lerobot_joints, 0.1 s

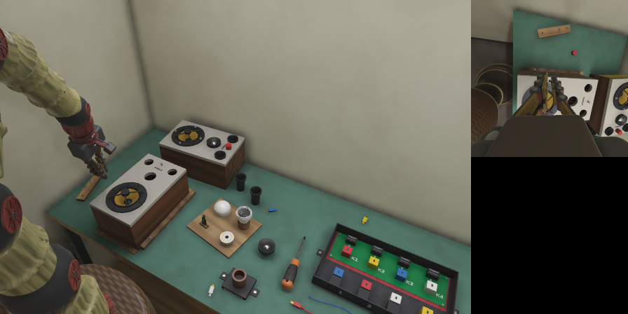R joints -44 -12 44 108 2 25 -63, 372 341 208, 17 19 -97, 94 25 22, 7. Torso joints 272. Base. Camera -31 -477 954, 61 45 -65, 59 -81 0
{"j1.pos": -44.3, "j2.pos": -11.7, "j3.pos": 44.2, "j4.pos": 107.7, "j5.pos": 2.3, "j6.pos": 24.5, "j7.pos": -63.1, "grip.pos": 6, "t1.pos": 271.9, "forward.pos": 0.0, "left.pos": 0.0, "turn_left.pos": 0.0}

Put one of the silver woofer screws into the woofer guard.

{"j1.pos": -39.3, "j2.pos": -15.0, "j3.pos": 44.5, "j4.pos": 111.7, "j5.pos": 0.0, "j6.pos": 25.3, "j7.pos": -89.9, "grip.pos": 0, "t1.pos": 272.0, "forward.pos": 0.0, "left.pos": -0.1, "turn_left.pos": 0.0}
